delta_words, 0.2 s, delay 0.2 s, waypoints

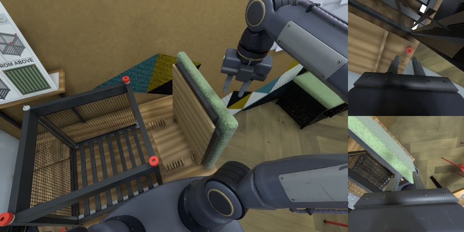R 182 354 347, -1 100 3, 95 2 -30, 36. L -495 752 0, 4 100 4, 67 1 -74, 36. Base. Camera 881, 0 82 58, 100 0 0

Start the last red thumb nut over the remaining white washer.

R away 1 L right 3 down 61 near 10 tipaway 0 B500500500
